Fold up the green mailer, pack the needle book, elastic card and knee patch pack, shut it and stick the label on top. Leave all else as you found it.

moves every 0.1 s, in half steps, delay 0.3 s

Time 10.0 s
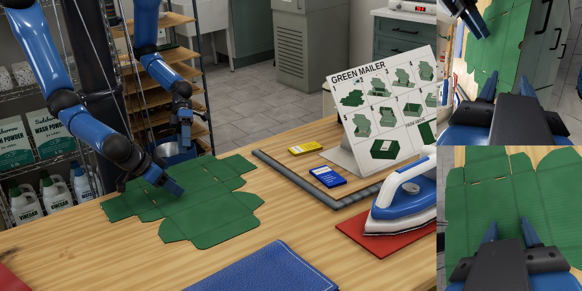C526 R449670537554578530548500412050e366610580 L451665591500562422467574559048e412605703

hold
R497516499499500503500
hold
hold
hold
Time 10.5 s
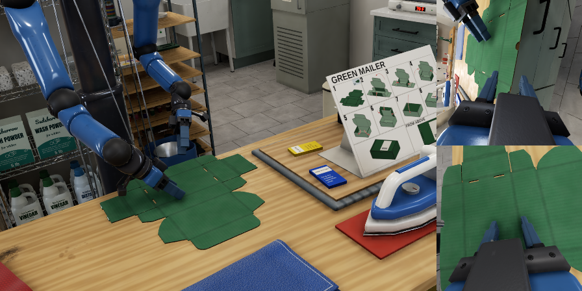C526 R449671537555578530548500412050e367609579 L450665592500562421468575558048e412605703

hold
L502500495
L503500494
hold
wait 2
L500510484
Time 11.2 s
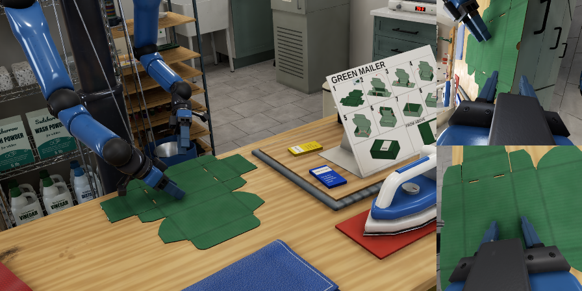C526 R449671537555578530548500412050e367610579 L451665591500562421468575558048e413605703

L500520470
L500526462
L499530457
L500528462
L499520469502500499493
L501494481
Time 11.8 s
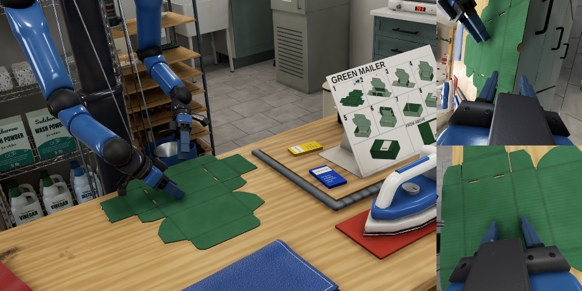C526 R449671537555578530548500412050e367610579 L450670585500562421468575558048e420609699

L503468489501500502492
L506456485507500505500
L512454475516502509500
L518456465523500513500
L522466456527500517500
